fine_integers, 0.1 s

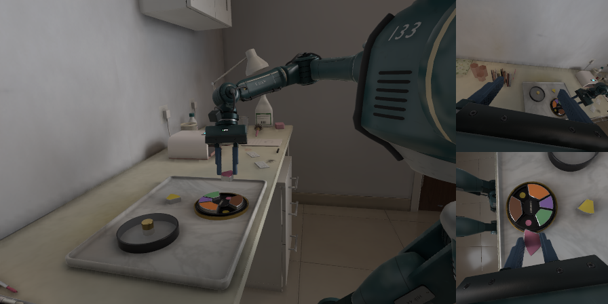R 448 -193 77, -6 37 -93, 99 16 0, 31. L 381 234 423, 83 -29 -47, -29 -95 8, 110. Base. Camera 242 510 332, 26 -93 -27, -96 -26 -6
44808,-19264,7738,-18342,-21565,-3519,3143,38122,23373,42280,25069,-3137,14778,11000,0,0,0

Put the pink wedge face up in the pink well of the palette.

44623,-18566,7739,-16301,-22952,-3126,2260,38130,23387,42269,25068,-3135,14776,11000,-8,2,-1
